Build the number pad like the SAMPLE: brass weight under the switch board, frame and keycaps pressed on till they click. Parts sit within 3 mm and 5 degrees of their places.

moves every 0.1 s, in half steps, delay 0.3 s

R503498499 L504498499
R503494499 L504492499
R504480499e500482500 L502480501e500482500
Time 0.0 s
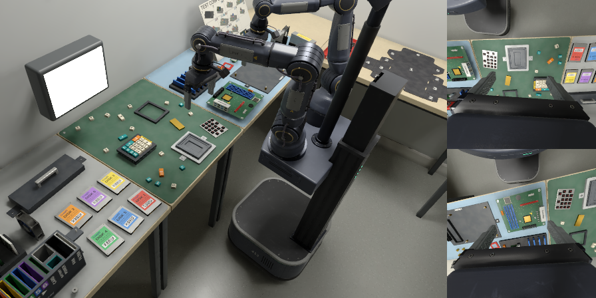C546 R554700579500600500437500422110e631630588 L501694495500600500437500423110e575631468

R504462501e502464501 L502462501e500464500
R504448501e502454501 L502448501e500454500
R502448501e500456500 L504446499e500456500
R502450501e500456500 L502450501e500456500
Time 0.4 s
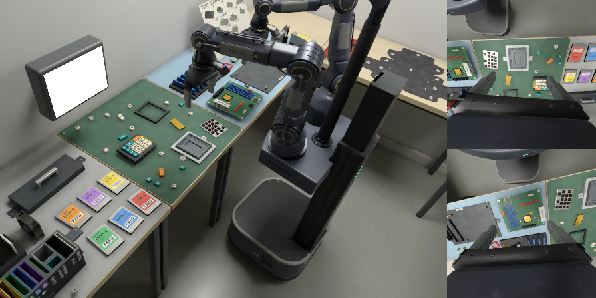C546 R554698579501600500437500422110e631629588 L501693495500600500437500423110e575630468

R503456499e500456500 L504456501e500456500
R504462499e500456500 L504462499e500456500
R504476499e500462500 L504474499e500462500
hold
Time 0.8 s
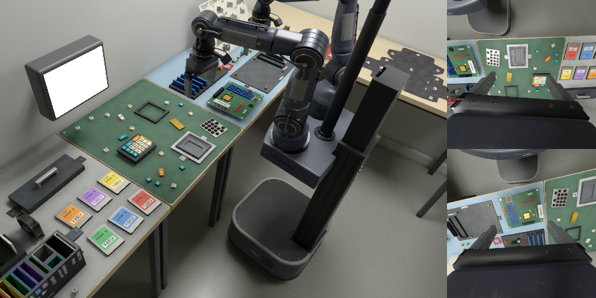C546 R554686579500600500437500422110e631619588 L501681495500600500437500423110e575620468

hold
R502498501
hold
hold
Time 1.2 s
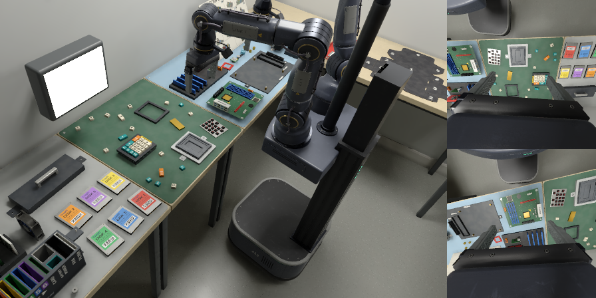C546 R554682579500600500437500422110e631612588 L501677495500600500437500423110e575613468

B500501502
B499503509
B498507520
B496511531
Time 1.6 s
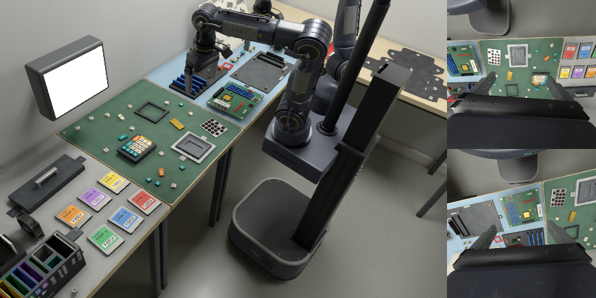C546 R554682579500600500437500422110e631612588 L501677495500600500437500423110e575613468

B495514542
B494517551
B493520560
B492523567
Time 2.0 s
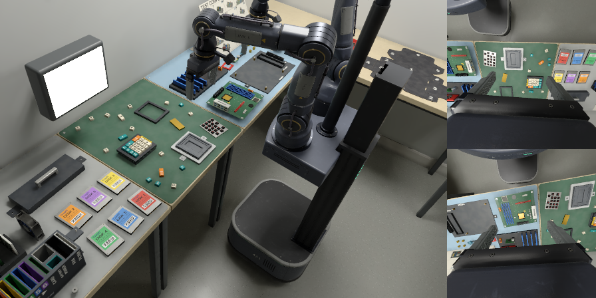C546 R549682570500600500442500418110e627612585 L502677483500600500442500419110e577613463

B491525574
L503498499 B490526578
B490527580
B490527580
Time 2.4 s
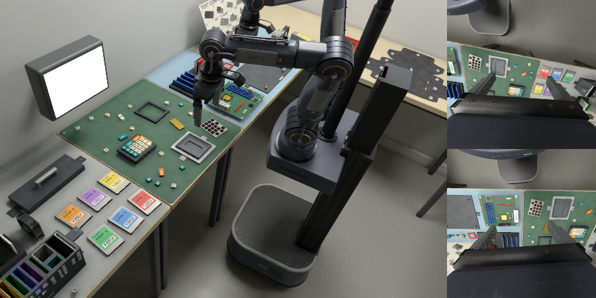C546 R540682550500600500456500410110e614612576 L508677456500600500455500411110e585613446

B490527580
B490526579
B490525575
B491524571
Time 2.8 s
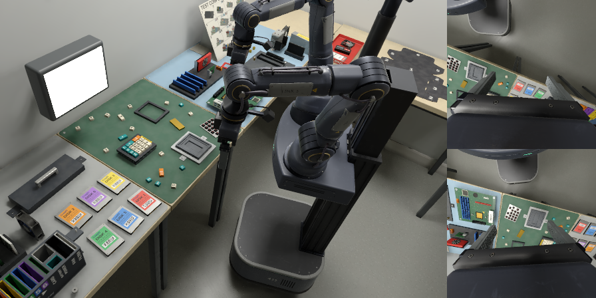C546 R533682512500600500480500402110e598612559 L525677413500600500480500402110e601613426

B492521562
B493519556
B495516547
B496512537
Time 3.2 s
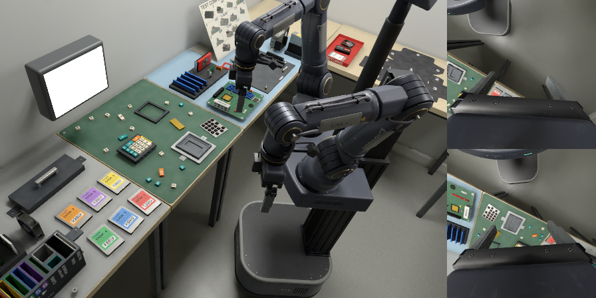C546 R534682481500600500502500400110e588612540 L548677383500600500502500400110e620613411

B497508525
B499504513
B504502508
B514503514
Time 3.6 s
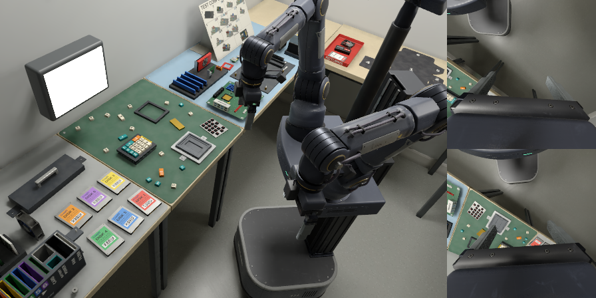C546 R538682463500600501515501401110e584612527 L565677367500600500514500401110e633613404

B529505528
B544508543
B553510552
B556511555
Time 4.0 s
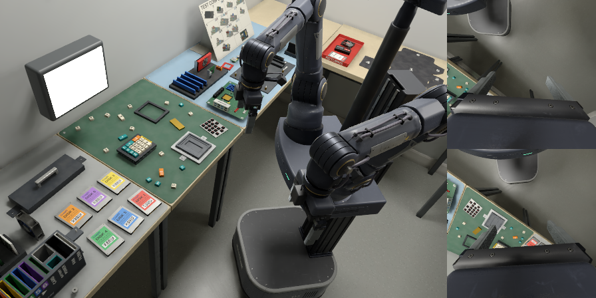C546 R537682458500600500518500402110e581612524 L567676364500600500518500402110e634613403

B556511556
B549510549
B539508540
B526505527
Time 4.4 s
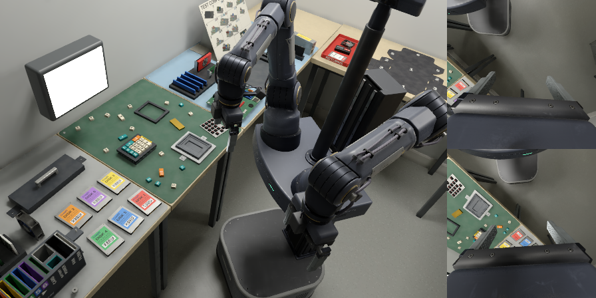C546 R519682435500600500533500406110e555612508 L563677346500600500533500406110e626613396

hold
hold
hold
hold
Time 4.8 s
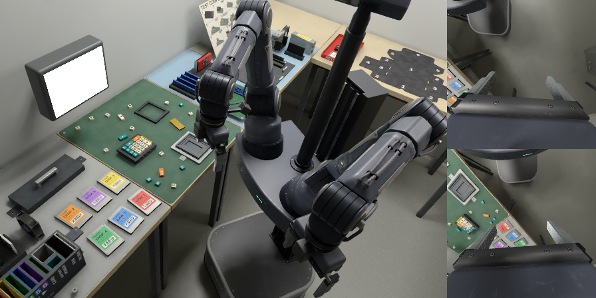C546 R510682418500600501543501410110e537612493 L563677334500600501542500409110e620613390

hold
hold
hold
R502500507500500500460
